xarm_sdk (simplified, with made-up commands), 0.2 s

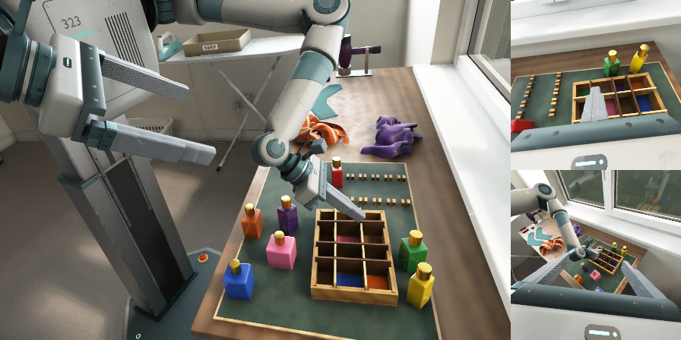R 475 -161 459, 36 71 -60, 74 -61 -28, 128. L 633 110 100, 67 23 -70, 33 -95 0, 0. Camera 775 -442 636, -49 67 -56, 85 50 -15
right.set_servo_cartesian([474.6, -161.0, 459.2, -155.5, -48.4, 31.5])
right.set_gripper_position(850)
left.set_servo_cartesian([633.3, 110.4, 100.0, 180.0, -45.2, 19.0])
left.set_gripper_position(0)

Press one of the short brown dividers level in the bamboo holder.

right.set_servo_cartesian([474.7, -161.5, 458.9, -155.4, -48.4, 31.5])
left.set_servo_cartesian([631.3, 121.2, 92.1, 180.2, -45.2, 18.9])
